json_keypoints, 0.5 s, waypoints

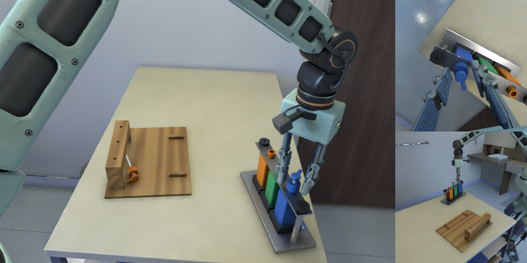R 589 -64 151, -1 0 -100, -16 99 0, 39. Base. Camera 84 -286 623, 58 58 -57, 72 -70 2
{"arm": {"points": [589.6, -63.2, 270.8, 593.5, -92.8, 150.8, 584.3, -34.5, 150.7]}, "base": [0.0, 0.0, 0.000]}

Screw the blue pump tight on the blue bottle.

{"arm": {"points": [589.6, -63.1, 271.0, 591.6, -80.9, 151.1, 586.2, -46.3, 150.9]}, "base": [-0.2, 0.0, 0.000]}
